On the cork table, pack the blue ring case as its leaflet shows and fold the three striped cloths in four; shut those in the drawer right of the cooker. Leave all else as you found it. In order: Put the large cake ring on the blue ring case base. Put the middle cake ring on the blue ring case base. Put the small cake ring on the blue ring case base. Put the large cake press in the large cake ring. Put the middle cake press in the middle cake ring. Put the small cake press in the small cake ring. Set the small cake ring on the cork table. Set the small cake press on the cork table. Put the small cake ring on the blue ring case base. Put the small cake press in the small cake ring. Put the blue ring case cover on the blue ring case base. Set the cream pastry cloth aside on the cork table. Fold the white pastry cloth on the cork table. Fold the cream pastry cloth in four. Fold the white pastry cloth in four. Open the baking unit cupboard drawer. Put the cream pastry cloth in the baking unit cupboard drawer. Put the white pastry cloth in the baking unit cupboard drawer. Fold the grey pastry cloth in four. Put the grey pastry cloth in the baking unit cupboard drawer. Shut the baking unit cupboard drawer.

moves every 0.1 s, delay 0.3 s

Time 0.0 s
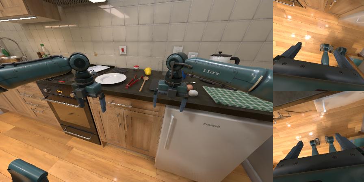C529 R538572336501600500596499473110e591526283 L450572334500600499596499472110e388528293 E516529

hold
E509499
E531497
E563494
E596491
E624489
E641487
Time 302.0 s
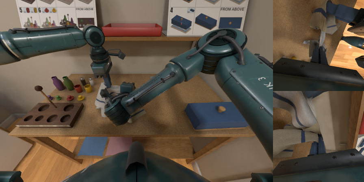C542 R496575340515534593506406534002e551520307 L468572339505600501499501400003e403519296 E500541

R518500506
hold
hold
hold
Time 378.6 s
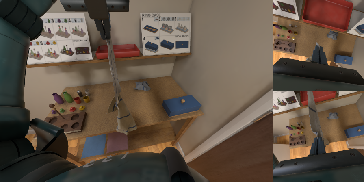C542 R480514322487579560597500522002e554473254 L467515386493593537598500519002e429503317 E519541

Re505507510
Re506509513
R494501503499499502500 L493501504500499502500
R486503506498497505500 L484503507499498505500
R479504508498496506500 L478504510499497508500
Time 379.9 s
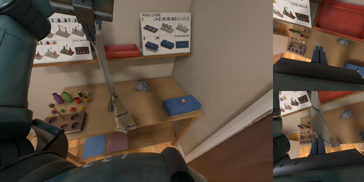C542 R465517329467577554593517532002e551483266 L451518393472591532594520526002e433503318 E519541

R480506507498495507500 L481505508499496508500
R483509504498496506500 L484508506499497507500
R486512502499497504500 L486512503
R489515500500498503500 L488515501500499503500
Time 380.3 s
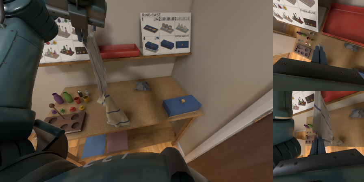C542 R455519333455574550588527538002e546489272 L441520398459587528590532531002e438504319 E519541

R490517498499498502500 L490516500e484504499
R492516497499498502500 L493515499500499502500
R493515497499498502500 L494513498500499502500
R495512497 L495511499
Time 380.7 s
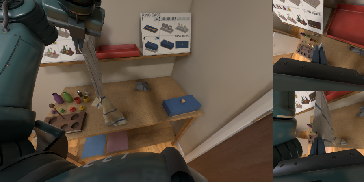C542 R450525334451572548586532541002e545493275 L436526398454585526587537532002e433507320 E519541

R496508499 L496507500500500501500
L499503500
hold
hold
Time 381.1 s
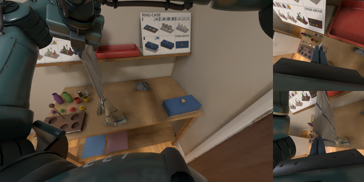C542 R448530333449572547585533542002e545494276 L434530398452584525586539533002e429508320 E519541

hold
hold
R499503499e502506502 L500503501
R499509499e502512503 L500509501e500509500
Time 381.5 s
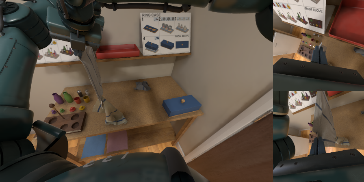C542 R448530333449572547585533542002e545494276 L434531398452584525586539533002e429508320 E519541

R499518499e502518502 L500517500e499516500
R500524499500499500500e502521501 L500524500e497521500
R500526499e502522501 L500526500e498523500
R500524499e501522501 L501524500e499523500
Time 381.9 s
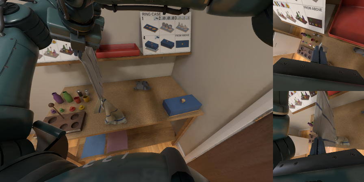C542 R448531333449572547585533542002e545495277 L434531398452584525586539533002e429509320 E519541

R499521499e501522500 L501520500e500521500
R499520499e501521500 L500520500e500520500
R499520498e501521500 L500520500e500520500
R500520499e501521500 L500520501e501521500
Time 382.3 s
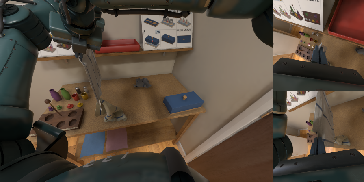C542 R448532333448572547584533542002e545496277 L434533398452584525586539533002e428509320 E519541

R500519499e501521500 L500519501e501520500
R500515499e500520500 L501515500e503518500
R499508499e500514499 L501508500e503512500
Re500505499
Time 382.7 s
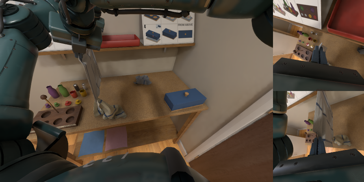C542 R448532333448572547584533542002e545496277 L434532398452584525586539533002e428509320 E519541

hold
hold
hold
R500501499
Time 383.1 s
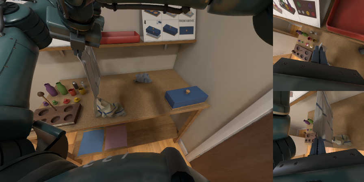C542 R448530333448571547584533542002e545495276 L434531398452584525586539533002e429509320 E519541

hold
R505506498499500499500 L505505499501500499500
R512512496500501498500 L512511498501501497500
R517516496500502497500 L517515497501502497500
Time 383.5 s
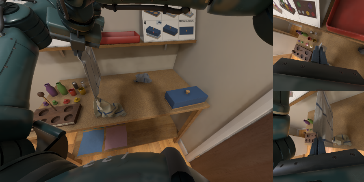C542 R448530333448572547584533542002e545495276 L434531398452584525586539533002e429509320 E519541

R517516495500502497500 L518516497501502497500
R517517495500502497500 L518516497501501496500
R517517496500502497500 L518516497501501496500
R517517496500502497500 L518516497501502496500
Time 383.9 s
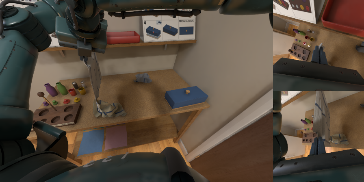C542 R453536332452573549587530540002e550493276 L440536397456585527588536531002e427511320 E519541

R518517495500502496500 L518515497501502496500
R517517495500502496500 L518515497501502496500
R517516495500502497500 L518516497501501496500
R517516495500502497500 L518516497501501496500e499503501
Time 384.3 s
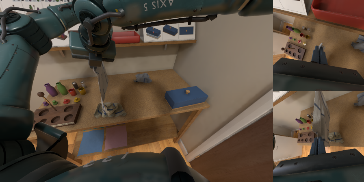C542 R460542331456574551589526538002e553492275 L446542395461587528590531530002e426513321 E519541

R518517496500502497500 L519516498501502496500
R518517496500502497500e507495495 L519515498502502496500
R519516497500502496500e506495495 L519516499501502496500
R519516497500502496500e506496496 L520515499501501496500
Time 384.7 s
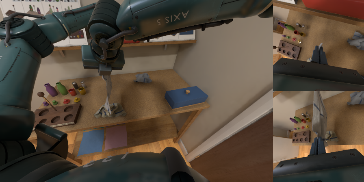C542 R468550329462576553591522535002e558490273 L455550394467589530593525528002e425516321 E519541

R519516497500502497500e506497497 L521515499501501496500
R520516497500502497500e506497497 L521515500502502496500
R520515498500503496500e506497497 L520515500502502496500
R520516498499503496500e505498497 L520515499501502496500
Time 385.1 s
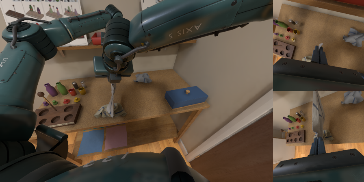C542 R475555328467577555593517532002e560488272 L462556393471591531594520527002e426518322 E519541

R520516497499502496500 L521515500501502496500
R520516497500502497500 L521515500501502496500
R520516498500502497500 L521515500501501496500
R520516498500502496500 L520515499502501496500
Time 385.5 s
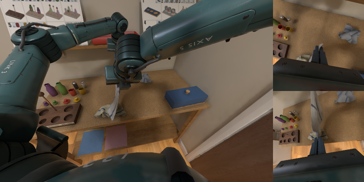C542 R484561328473578556595513529002e562487270 L471562392477592533596515525002e428520324 E519541

R520516497500503496500 L520515500502502496500
R518515497500503496500 L519514500501502496500
R516513498500502496500 L517512500501502496500
R513510498500502497500 L513509500501501497500
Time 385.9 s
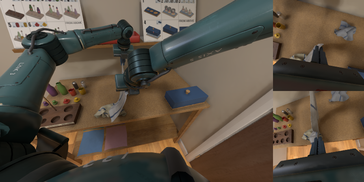C542 R492568327478579558596508526002e564486270 L479569392482592535597510523002e431524325 E519541

R508507498 L508506500
R504504499 L504502501501500499500
L501500501
hold
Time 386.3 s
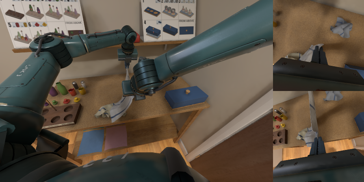C542 R498573327483579559597504522002e565486269 L486574391487593535598505521002e433527326 E519541

hold
hold
hold
hold
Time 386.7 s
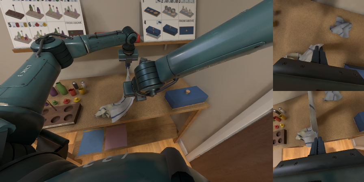C542 R499573327483579559597504522002e565486270 L486574392488593536598505521002e433527326 E519541

R506505499500501499500 L506504501501500499500
R513510499500502498500e500499500 L513509502501501497500e505501501
R516512500500502497500 L516511502501502496500
R516512500500502496500 L515511502501501496500
R515513500500502496500 L516512502501501496500
R516513500500502497500 L516511502502501496500
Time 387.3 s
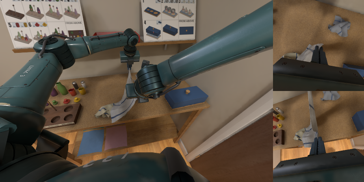C542 R502576327485579560598502521002e565486270 L490577392490593536598502520002e434527327 E519541

R516513499500503497500 L516511502502502496500
R516513499500503496500 L516511502501502496500
R515513499500502496500 L516511502501501496500
R515513500500502497500 L516512502501501496500
